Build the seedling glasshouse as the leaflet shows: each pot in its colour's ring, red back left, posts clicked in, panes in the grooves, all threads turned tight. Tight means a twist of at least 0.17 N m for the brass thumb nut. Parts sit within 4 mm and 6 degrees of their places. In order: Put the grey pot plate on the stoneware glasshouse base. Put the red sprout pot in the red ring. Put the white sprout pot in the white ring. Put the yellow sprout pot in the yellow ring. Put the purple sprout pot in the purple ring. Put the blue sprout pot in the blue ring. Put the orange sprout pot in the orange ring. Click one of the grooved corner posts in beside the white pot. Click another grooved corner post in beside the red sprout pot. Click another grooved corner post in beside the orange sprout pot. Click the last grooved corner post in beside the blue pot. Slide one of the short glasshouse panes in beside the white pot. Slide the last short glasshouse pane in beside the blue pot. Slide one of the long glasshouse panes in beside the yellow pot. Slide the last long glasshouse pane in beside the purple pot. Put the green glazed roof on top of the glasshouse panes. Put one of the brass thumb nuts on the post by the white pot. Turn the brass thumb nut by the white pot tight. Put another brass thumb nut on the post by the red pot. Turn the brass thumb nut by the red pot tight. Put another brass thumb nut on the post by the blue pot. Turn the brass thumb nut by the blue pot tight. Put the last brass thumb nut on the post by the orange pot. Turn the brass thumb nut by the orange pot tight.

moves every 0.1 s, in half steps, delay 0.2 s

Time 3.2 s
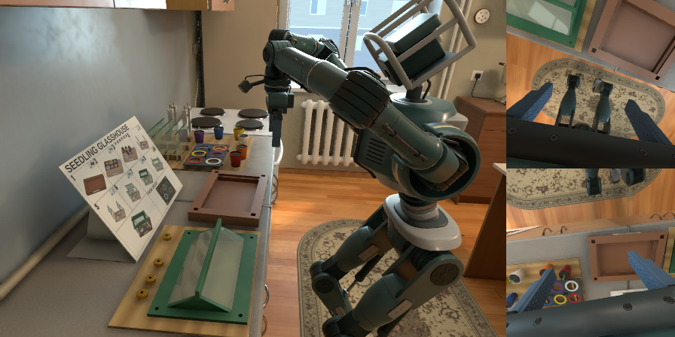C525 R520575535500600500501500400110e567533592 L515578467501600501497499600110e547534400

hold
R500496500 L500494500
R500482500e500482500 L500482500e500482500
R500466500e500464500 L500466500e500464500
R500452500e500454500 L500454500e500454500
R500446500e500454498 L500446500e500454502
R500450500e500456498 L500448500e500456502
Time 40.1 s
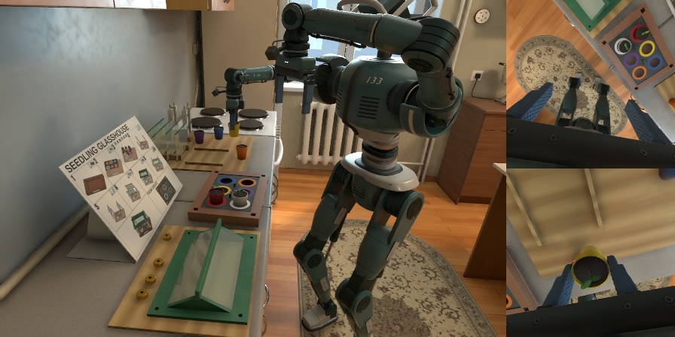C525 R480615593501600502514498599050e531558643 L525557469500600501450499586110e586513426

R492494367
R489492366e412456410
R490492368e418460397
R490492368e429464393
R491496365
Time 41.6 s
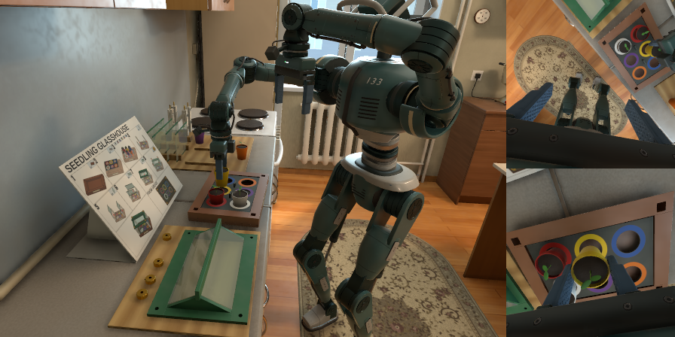C525 R474628506500600501514499599050e492551575 L525557469500600501450499586110e586513426

hold
R500512502
R501526504
R501534504e499510496
R500536502e499512492
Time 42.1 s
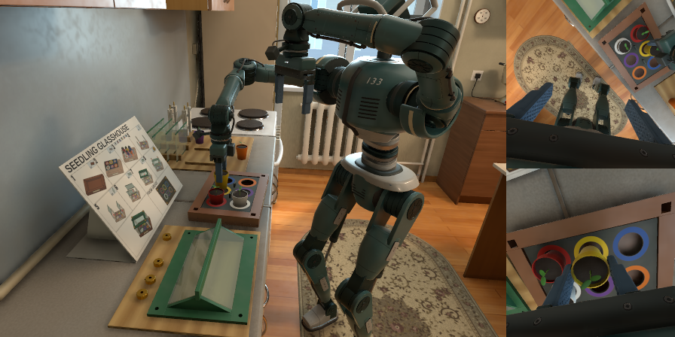C525 R474631506500600501514499599050e492552575 L525557469500600501450499586110e586513426

R500528498e501510492 Le500500498
R500518500
hold
R498500500500500500513
R500502500
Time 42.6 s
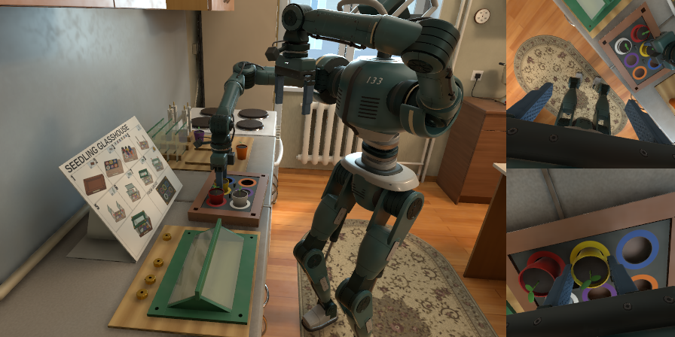C525 R474637506499600501514499599050e492554573 L525558469500600501450499586110e586513426

hold
hold
hold
hold
R498482502
R497458507
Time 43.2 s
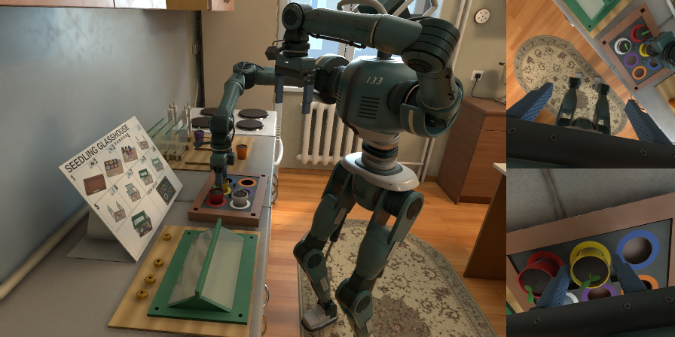C525 R474637506499600501514499599063e492554573 L525557469500600501450499586110e586513426

R493428520500498500500
R487408541500496500500
R479414573500492500500
R472438601500488500500
R465466620500488498500
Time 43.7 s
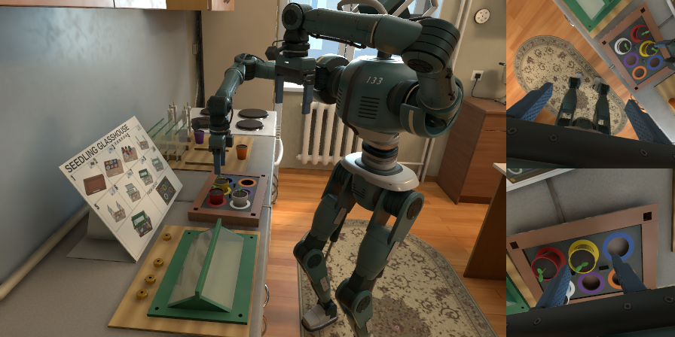C525 R471619515499600500511500599063e493546585 L525557469500600501450499586110e586513426

R464488625502488498503
R464502627502486500500e533506591
R464510627502486500500e538508586
R463514627500486500500e539516578
R462516625500486500500e539516568
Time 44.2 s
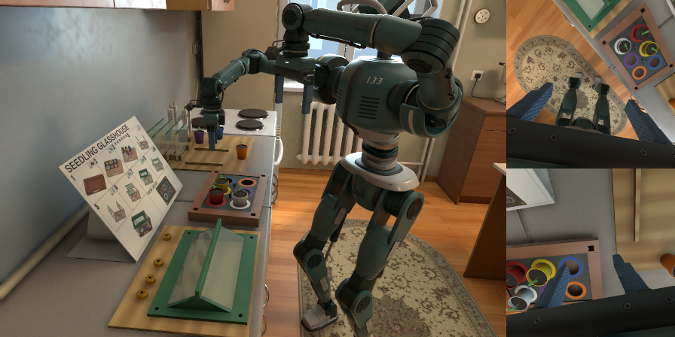C525 R462615549500600500498500600066e501546611 L525558469500600501450499586110e586513426

R463516627502486500500
R463514629502486500500
R464514625502488500500
R463514627500488502500
R463514627500486502500
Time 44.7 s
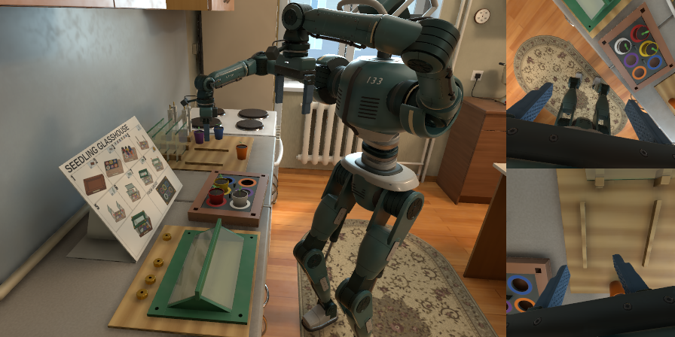C525 R452619583501600501486499599066e511551626 L525557469500600501450499586110e586513426

R464514627500486500500
R463516629502486500500
R463516629502486500500
R463514621500486502500
R466512612500488502500
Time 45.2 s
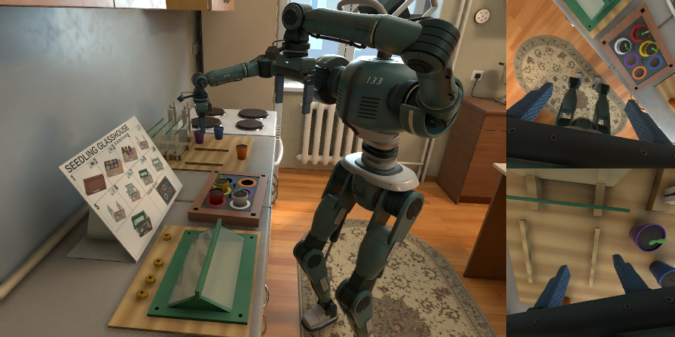C525 R443623617502600501474500596066e514554631 L525557469500600501450499586110e586513426

R475508582502490502500e476502472
R483506552502494500500e479502475
R490502522e487502484
R497502507e497502494
Re502496502
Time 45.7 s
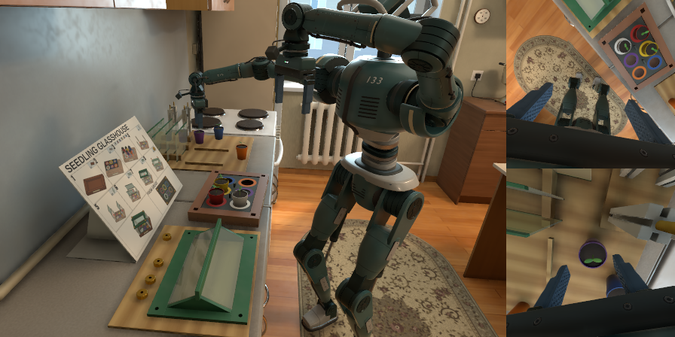C525 R437625637502600501467500594066e509556625 L525558469500600501450499586110e586513426

hold
hold
R500514500500498500500
R500530500
R498544500
